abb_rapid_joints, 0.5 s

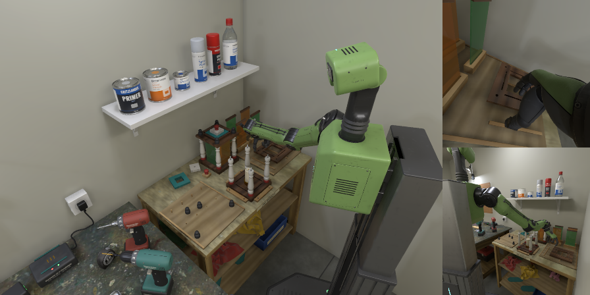R joints 28 40 50 -91 105, 428 -614 93, 7 -1 -100, -61 -79 -4, 64, tips 15 8 124, 24 86 125, 6 86 125, -10 40 66. Torso joints 772. Base. Camera 163 712 1067, 30 -76 -58, -94 -33 -5
MoveAbsJ [27.9,39.9,49.6,-90.6,105.3], vmax, fine, tool0;
g_MoveTo 63.6;
Set_thumb [14.6,7.6,124.3];
Set_index [24.1,86.0,125.5];
Set_middle [6.2,86.3,125.1];
Set_ring [-10.0,39.9,65.6];
Set_torso [771.5];
Set_base [0.0,0.0,0.0];

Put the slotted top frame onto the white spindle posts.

MoveAbsJ [28.6,41.2,40.7,-88.8,106.4], vmax, fine, tool0;
g_MoveTo 63.9;
Set_thumb [14.7,7.4,124.3];
Set_index [24.1,86.2,125.5];
Set_middle [6.1,86.8,125.1];
Set_ring [-9.9,40.0,65.3];
